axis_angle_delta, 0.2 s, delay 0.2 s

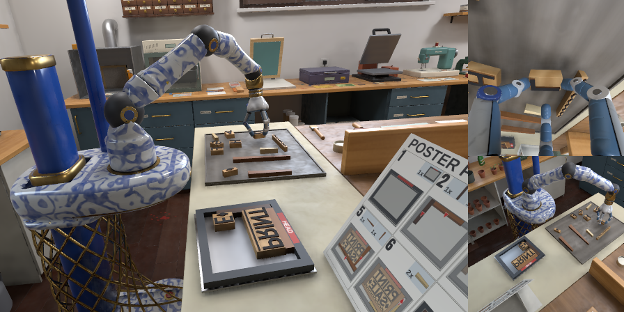R 523 305 56, 8 -25 -97, 97 -22 13, 53, tips 0 -37 146, 30 18 147, -28 16 146. Base. Camera 298 -879 452, 8 92 -39, 99 -11 -4

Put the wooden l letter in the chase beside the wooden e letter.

position: -1.2 -4.0 2.0; rotation: -0.22 -0.04 -0.97 0.9; gripper: 3.8; thumb: 0.0 0.3 -0.1; index: -0.2 -0.4 -0.1; middle: 0.0 0.0 0.0
